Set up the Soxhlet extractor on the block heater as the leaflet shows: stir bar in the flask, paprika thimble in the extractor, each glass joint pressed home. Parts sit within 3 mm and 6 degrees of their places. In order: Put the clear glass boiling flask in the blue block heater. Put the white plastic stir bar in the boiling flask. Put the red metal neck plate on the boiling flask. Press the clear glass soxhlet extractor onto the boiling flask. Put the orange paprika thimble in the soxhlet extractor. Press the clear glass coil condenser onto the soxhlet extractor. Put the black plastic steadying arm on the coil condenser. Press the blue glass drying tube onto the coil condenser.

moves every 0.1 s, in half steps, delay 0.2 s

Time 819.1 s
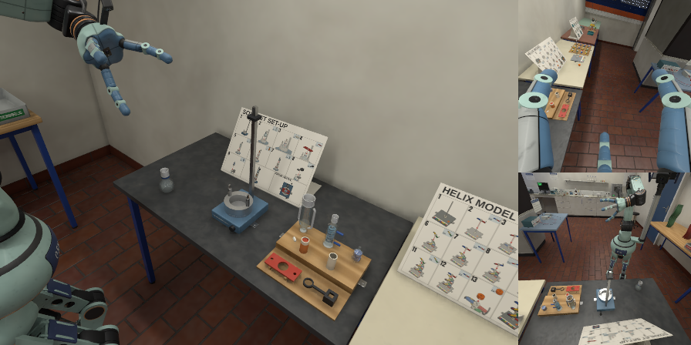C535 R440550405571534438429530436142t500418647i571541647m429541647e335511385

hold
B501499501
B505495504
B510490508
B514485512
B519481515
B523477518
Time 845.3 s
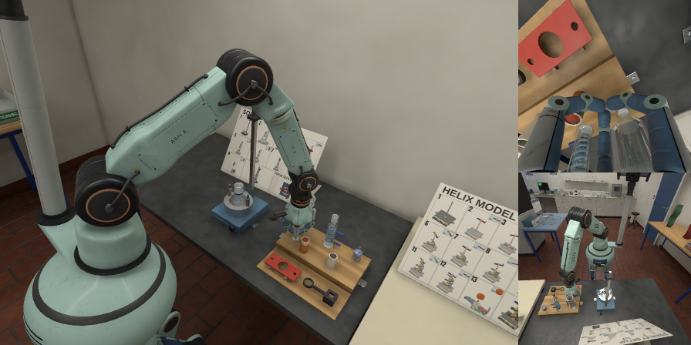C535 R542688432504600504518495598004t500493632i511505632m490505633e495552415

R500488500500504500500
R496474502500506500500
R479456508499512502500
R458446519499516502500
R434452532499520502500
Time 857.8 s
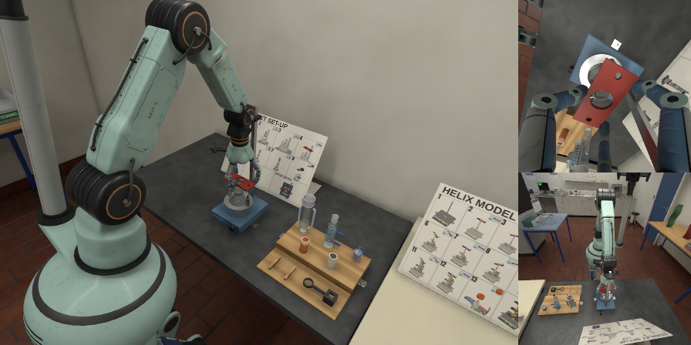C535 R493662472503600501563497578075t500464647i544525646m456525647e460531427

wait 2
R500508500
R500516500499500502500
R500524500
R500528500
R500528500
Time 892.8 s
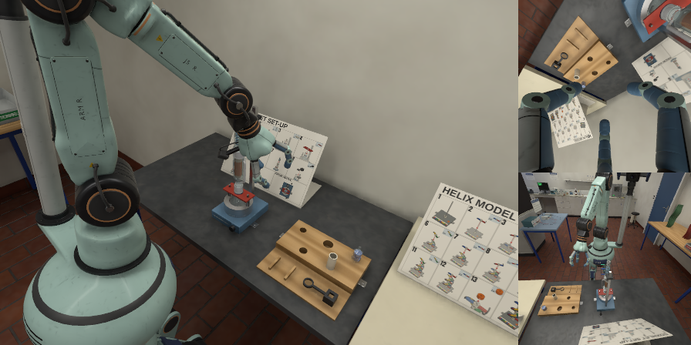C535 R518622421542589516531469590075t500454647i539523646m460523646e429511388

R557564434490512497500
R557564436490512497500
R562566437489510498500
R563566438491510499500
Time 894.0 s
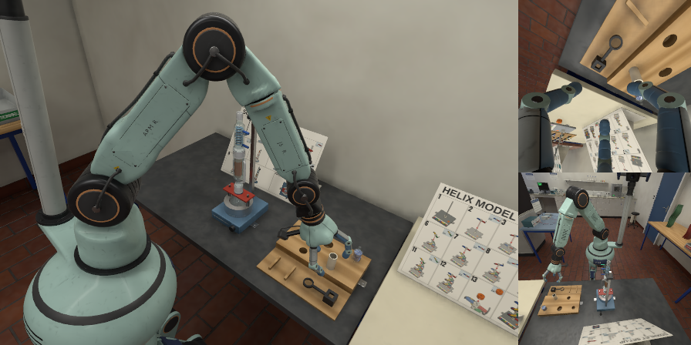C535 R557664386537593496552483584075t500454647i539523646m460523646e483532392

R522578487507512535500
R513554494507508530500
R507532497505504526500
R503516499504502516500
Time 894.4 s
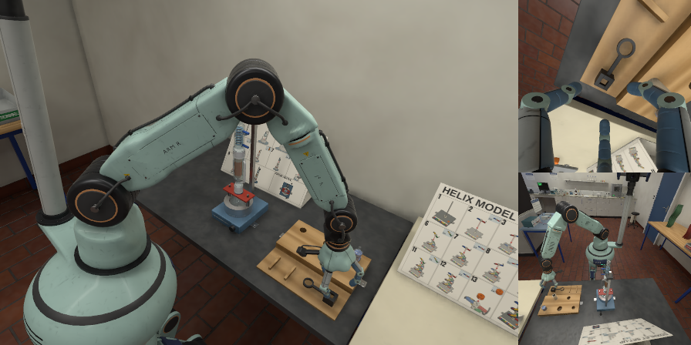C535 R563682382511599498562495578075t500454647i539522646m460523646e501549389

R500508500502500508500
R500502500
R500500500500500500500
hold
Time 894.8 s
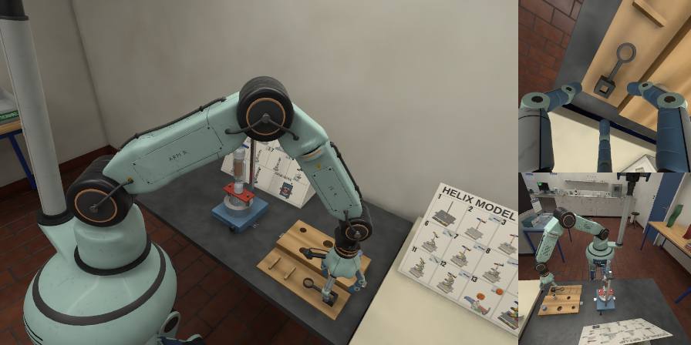C535 R563685381500600500563500578075t500454647i539523646m460523646e506557387

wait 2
R500510500t500512500i490494500m510494500
R500522500
R502538501t500512500i490494500m510494500
R502548501t500512500i490494500m510494500
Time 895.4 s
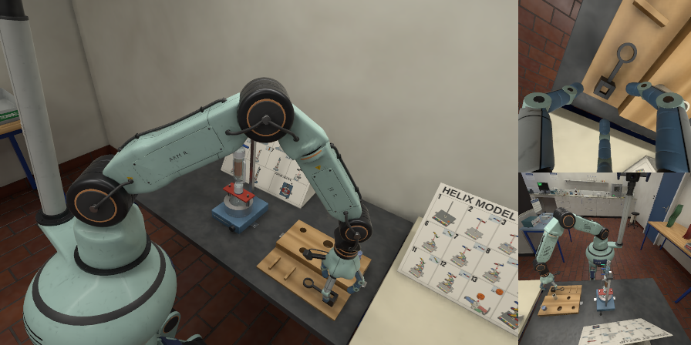C535 R563686381501600500563500578066t500460647i535520646m464521646e506558387

R500542500t500512500i490495500m510494500
R500528500t500508500i490495500m510494500
R500514500t500505500i496498500m504498500
R500504500t500501500i499500500m501500500
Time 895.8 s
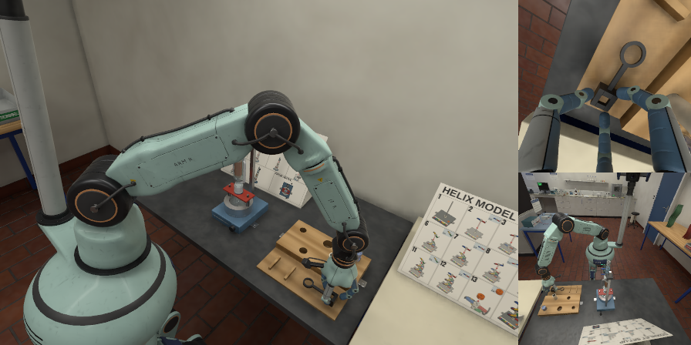C535 R563695381500600500563500578037t500475647i524514646m476514647e509564387

R500490500t500507497i493496497m508497497
R500478500t500512495i485492493m515492493
R500470500t500515493i481489490m520489490
R500472500m518490491
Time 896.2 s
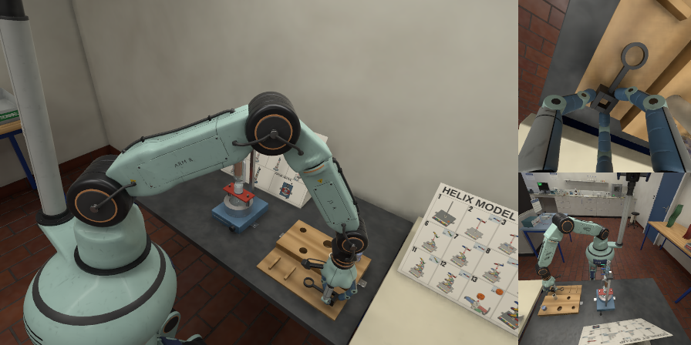C535 R563695381501600500563500578033t500477646i522512646m478513646e510565387

R500482500i482491491
hold
hold
Rm518491491
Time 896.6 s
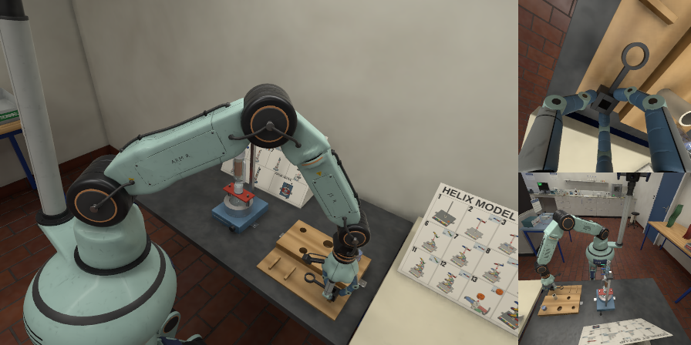C535 R563690381501600500563500578030t500479646i521511646m479512646e508561387

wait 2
R498492508501498498500
R491482518501494498500
R480466532500486500500
R472452546499480502500
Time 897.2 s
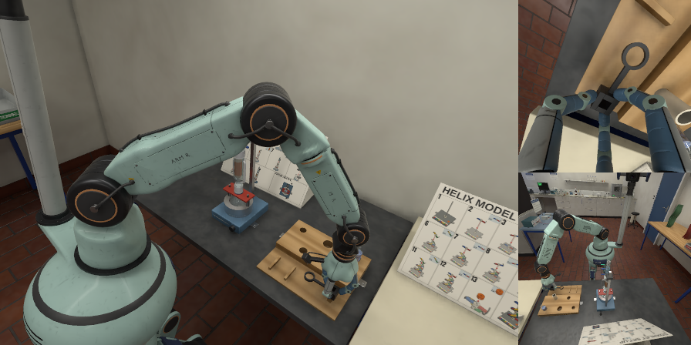C535 R563689383501600500562499578030t500479646i521511646m479512646e507560387

R466440559499476502500i481492491
R464432567500472500500
R463430569502470501500
R461430568501470503500
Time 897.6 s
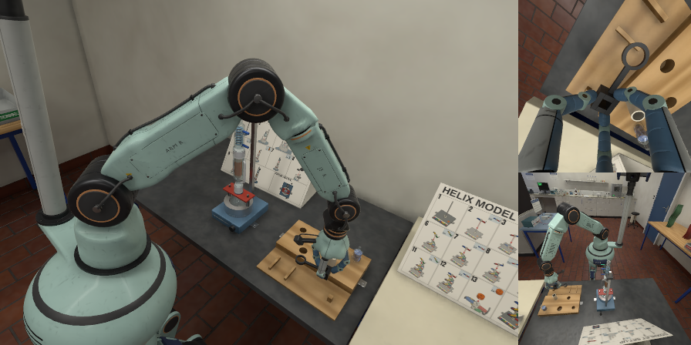C535 R556678393501600500549500587030t500479646i521512646m479512646e501551393

R460430569501472503500
R462428570502472501500
R462428570500470500500
R461430568499470502500
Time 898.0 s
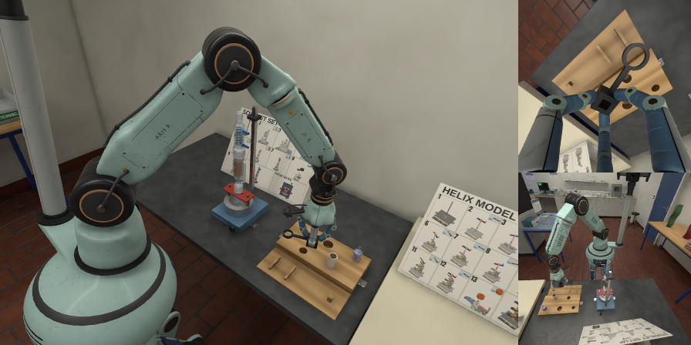C535 R548662408501600500529500596030t500479645i521512646m479512646e489539399

R462428570501470503500
R462428570501470503500t500512495m519492491
R462428570502472501500
R463430569502472501500
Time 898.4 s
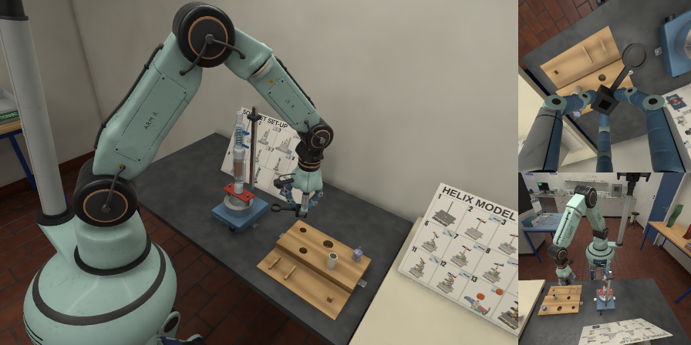C535 R539647424501600500506500600030t500479645i521512646m479512646e476529404

R463430569501470503500
R463430569501470503500
R462430570502472501500
R460428569502472501500
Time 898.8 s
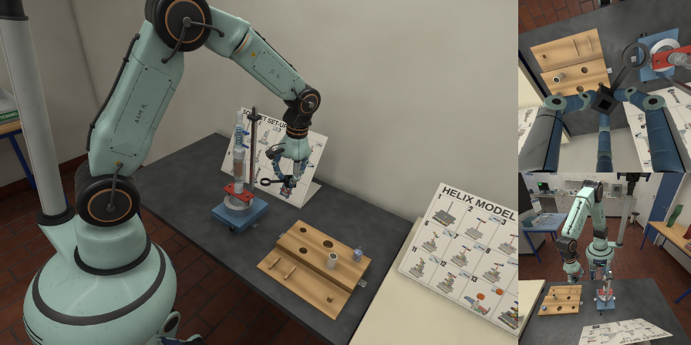C535 R530629440500600500482500598030t500479645i521512646m479512646e463522406

R461430568500470500500
R463430569500470500500
R462430570501470503500
R462428570501472503500
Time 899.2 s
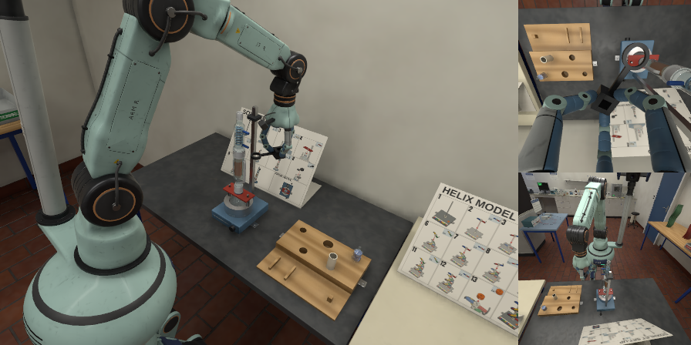C535 R522616453501600500463500593030t500479645i521512646m479512646e457520406

R463430569502472501500
R463430569502470501500
R463430569501470503500
R463432569501472503500i480492491m519492491
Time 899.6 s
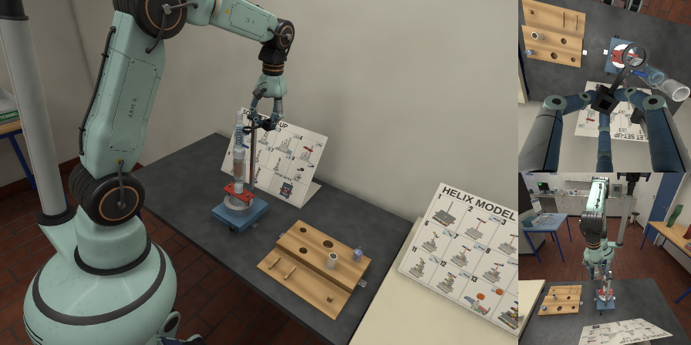C535 R513600468500600500444500583030t500479645i521512646m479512646e453519408

R465448561500472500500
R472466551500474500500
R484490530502482501500
R494508513502488501500
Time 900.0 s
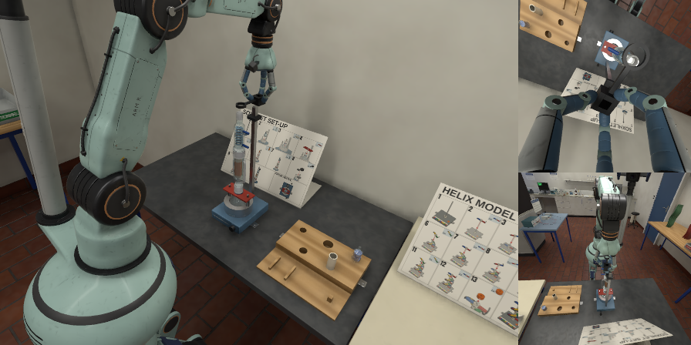C535 R505587482500600500428500569030t500479645i521512646m479512646e452521413

R498510503
R499504502
R500502500
hold
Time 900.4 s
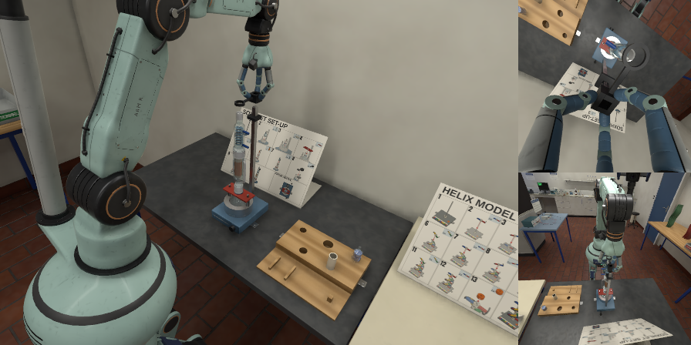C535 R504588485500600500423500563030t500480645i521512646m479512646e452522415

hold
Rt500511495i480492490m520493490
hold
hold
R500506500
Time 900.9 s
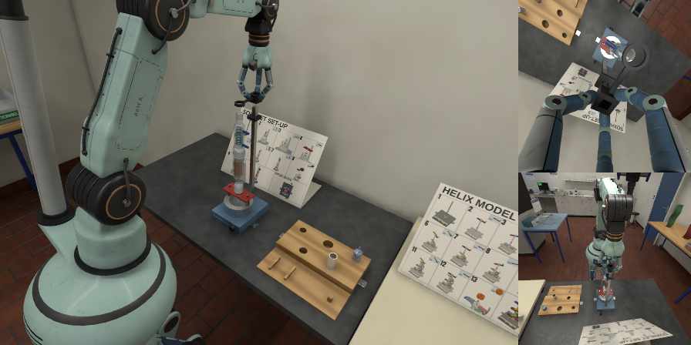C535 R504588485500600500423499563030t500480645i521512646m479513646e452522415

R500514500
R500520500
R500522500
R500522500502500501500
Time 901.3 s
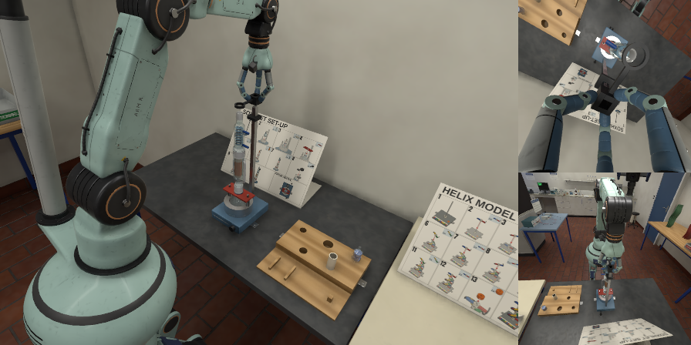C535 R504590485500600500423499563030t500480645i521512646m479513646e452522415

R501524498
R501526498
R500526500t500510496i479493490m520492491
R499524502
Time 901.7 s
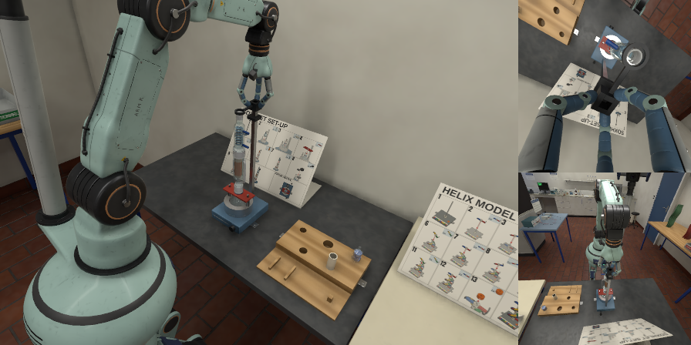C535 R504595485499600501423499563030t500480645i521512646m479513646e453522416

R500518500
R500512500
hold
hold
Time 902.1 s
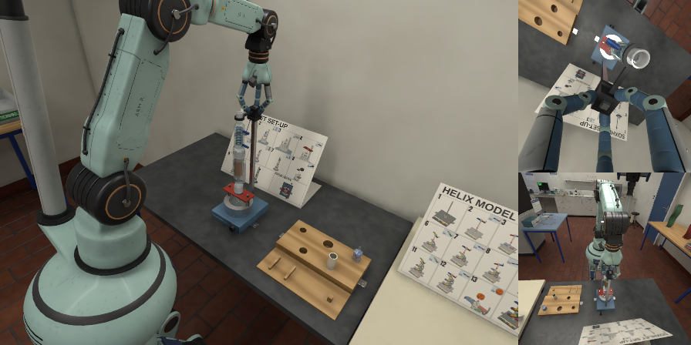C535 R504600485499600501423499563030t500480645i521513646m479513646e453522416

R500498500t500508497i484494493m516494493
R500496500t500503499i494498498m506498498
R500488500500502500500t500499500i501500500m499500500
R502478497501504498500t500497500i502502500m497501500
R510466487505510496500t500495500i504502500m496502500
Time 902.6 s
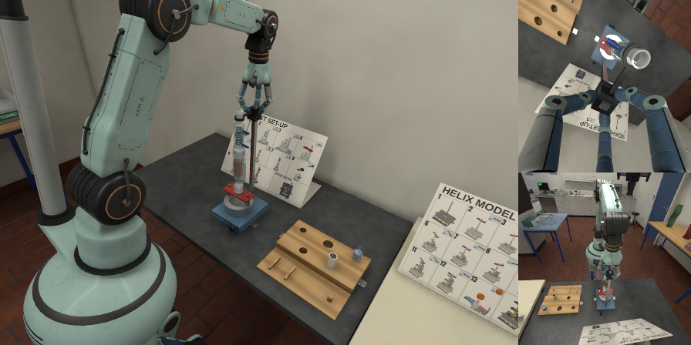C535 R504599485499600501423499563032t500479646i522513646m478513646e453522416

R520464475509514494500t500481500i515509500m485509500
R535490458514518488500t500478501i518510500m483510500
R546524444518518483500i513507500m487507500
R551548440520518479500m494503500
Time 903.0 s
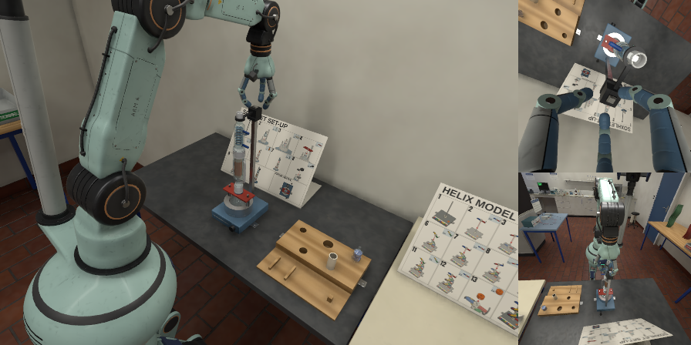C535 R507593481503600506428498569053t500467646i530518647m469518647e451520412

R553562439522516476500t500497500
R555566437521516473500
R555566437519516472500
R555568440518516471500
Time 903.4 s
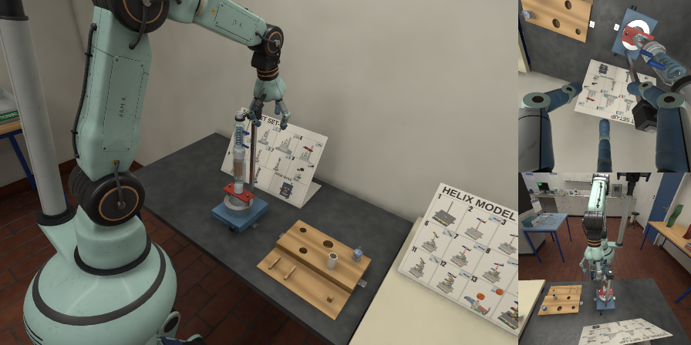C535 R519604469520596520437497578075t500455647i539523646m460523646e447516402

R558568444516516470500
R558568444514516469500
R559570445511516470500
R559568445510516471500
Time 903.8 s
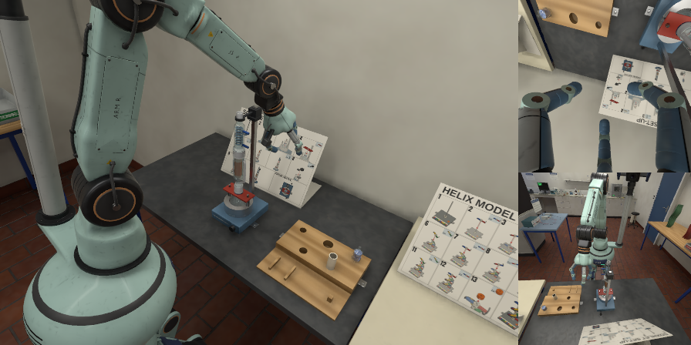C535 R532618457542586529446498584076t500454647i539523646m460523647e446515399

R562570444508514475500
R565568443503514488500
R566568444496516502500
R569566448491518515500
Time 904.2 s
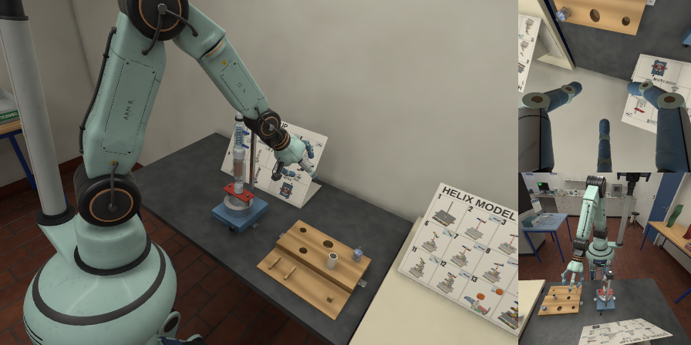C535 R545633446560575529455501589076t500454647i539523646m460523647e456518403

R571564449488518523500
R570564451490516529500
R571566449491516530500
R571566449493516531500
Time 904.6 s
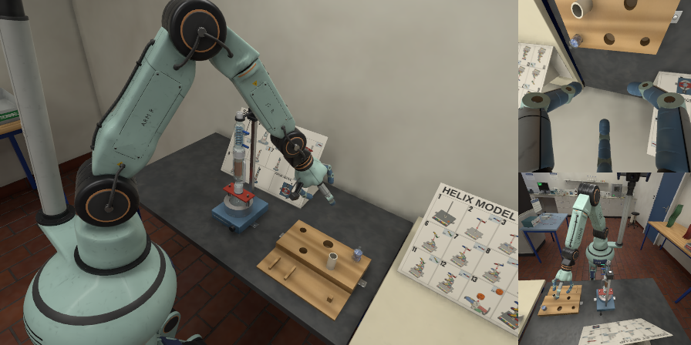C535 R562649434550585515468502595076t500454647i539523646m460523647e476530406

R570564451493516531500
R570564454494516529500
R569564455496516530500
R566558461496516530500
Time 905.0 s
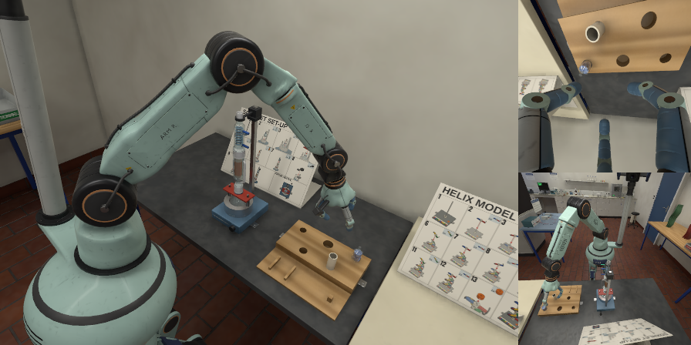C535 R577663423530595506479501598076t500454647i539523646m460523647e495546405

R557548467496512530500
R540534477496508526500
R522520487498504522500
R510508495499502513500
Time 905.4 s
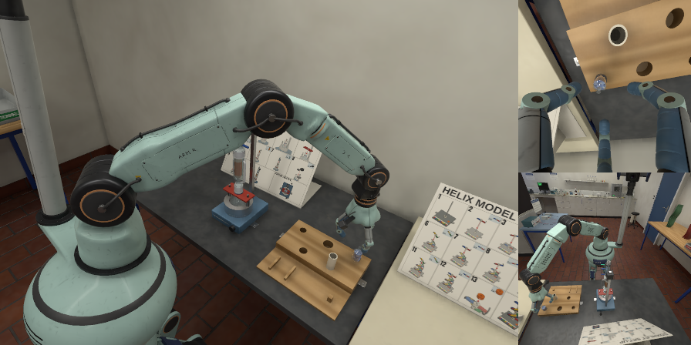C535 R588674415507600501489500599076t500454647i539523646m460523647e509569402

R505502499
R503500499500500500500
R500500500
hold
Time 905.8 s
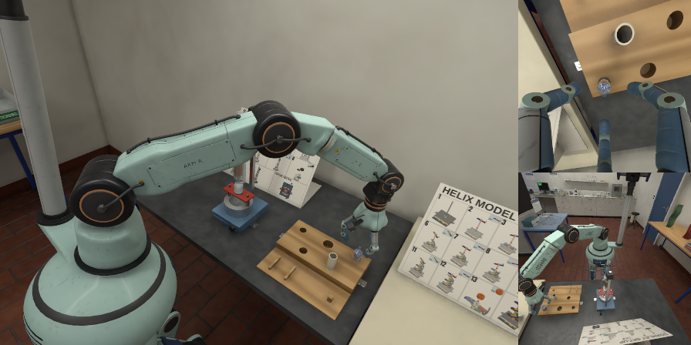C535 R590675415501600500489500599076t500454647i539523646m460523647e512575401

hold
hold
R500510500t500512500i490494500m510494500
R500526500
R502544501t500512500i490494500m511494500
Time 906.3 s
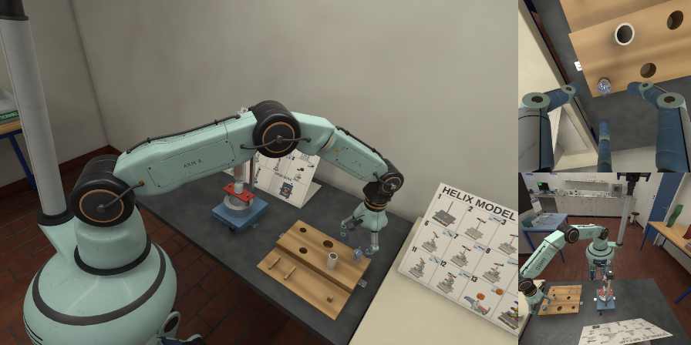C535 R590675414501600500489500599075t500454647i539523646m460523647e512575401

R500554500t500513500i490494500m511494500
R500548500t500512500i490494500m511494500
R500534500500500500500t500513500i490494500m511494500
R500516500t500511500i490494500m511494500
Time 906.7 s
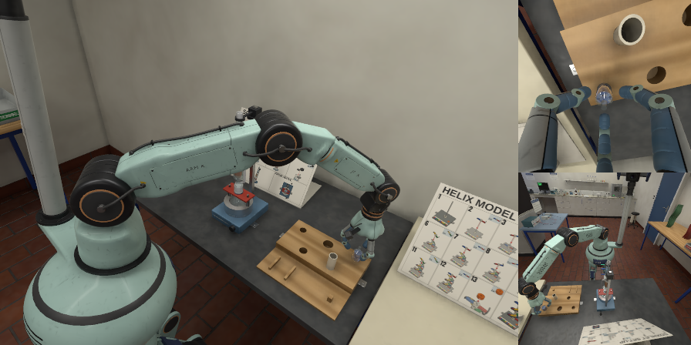C535 R590685414501600500489500599044t500471647i527516647m473515647e513581402

Rt500506500i491495500m505497500
R500500500t500501500i495497500
R500500500t500512493i486492492m515491491
R500494500t500522488i476486484m526485483
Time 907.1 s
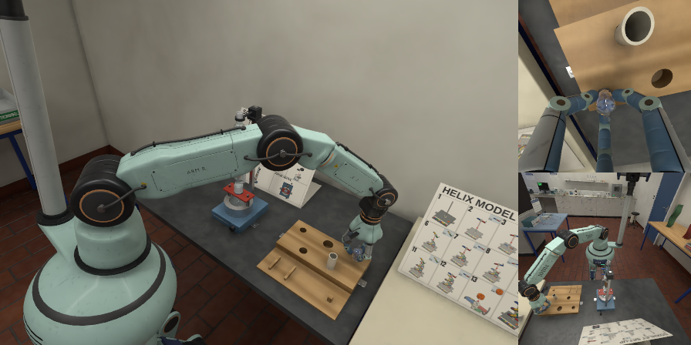C535 R590688415501600500489500599025t500481648i518510648m482511648e514584402

R500484500t500521489i477487485m525486484
R500472500t500522488i475485483m526485482
R500464500t500522488i474484482m527484482
R500468500i474484481m528484481
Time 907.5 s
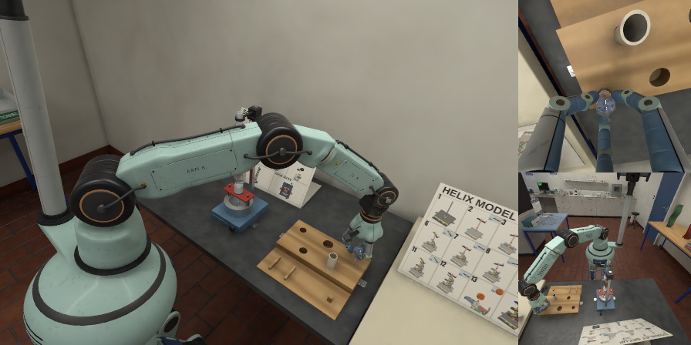C535 R590686415501600500489500599022t500483646i517510646m483510646e514582402

R500480500
R500492500
hold
hold
